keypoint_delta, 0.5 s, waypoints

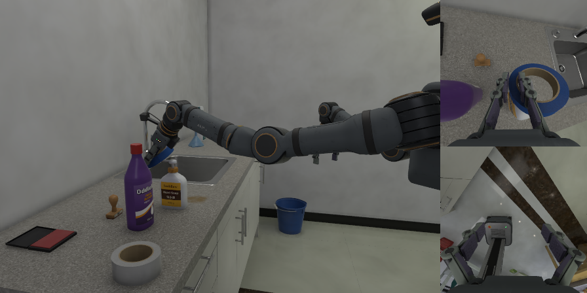R 458 344 1319, 0 100 0, 86 0 52, 106. L -243 254 1044, -53 74 43, 33 -29 90, 18. Camera 448, 0 20 98, 100 0 0

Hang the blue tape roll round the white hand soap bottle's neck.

R500500500496500498504500502 L515522491521520485535512518
